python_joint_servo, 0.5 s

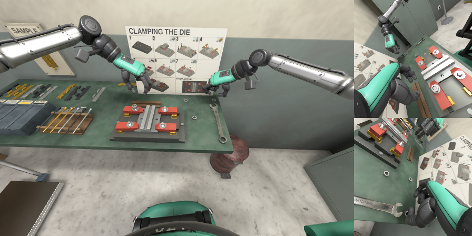R joints 89 61 -84 94 102 -53 -44, 570 -227 70, 17 -7 -98, 39 92 0, 17, tips 17 24 106, 17 69 107, 6 43 73, -10 40 65, -22 39 59. L joints 101 38 -91 75 125 -74 -65, 551 104 130, 0 -1 -100, 13 99 -1, 31, tips 15 -23 124, 24 -69 125, 7 -69 125, -10 -40 63, -22 -40 56. Torso joints 230. Base. Camera 144 -8 427, 64 -7 -76, -9 -100 1
right.servo_j([1.560, 1.071, -1.466, 1.633, 1.775, -0.929, -0.771])
right.gripper.move(0.017)
right.move_thumb(0.017, 0.024, 0.106)
right.move_index(0.017, 0.069, 0.107)
right.move_middle(0.006, 0.043, 0.073)
right.move_ring(-0.010, 0.040, 0.065)
right.move_little(-0.022, 0.039, 0.059)
left.servo_j([1.770, 0.672, -1.582, 1.312, 2.187, -1.295, -1.129])
left.gripper.move(0.031)
left.move_thumb(0.015, -0.023, 0.124)
left.move_index(0.024, -0.069, 0.125)
left.move_middle(0.007, -0.069, 0.125)
left.move_ring(-0.010, -0.040, 0.063)
left.move_little(-0.022, -0.040, 0.056)
torso.move(0.230)
base.move(0.000, 0.000, 0.000)

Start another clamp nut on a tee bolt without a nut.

right.servo_j([1.491, 0.885, -1.411, 1.191, 2.028, -1.093, -1.442])
right.gripper.move(0.018)
right.move_thumb(0.017, 0.023, 0.107)
right.move_index(0.017, 0.071, 0.108)
right.move_middle(0.006, 0.043, 0.074)
right.move_ring(-0.010, 0.040, 0.066)
right.move_little(-0.021, 0.039, 0.060)
left.servo_j([1.775, 0.649, -1.581, 1.289, 2.179, -1.297, -1.128])
left.move_index(0.024, -0.070, 0.125)
left.move_ring(-0.010, -0.040, 0.066)
left.move_little(-0.021, -0.040, 0.058)
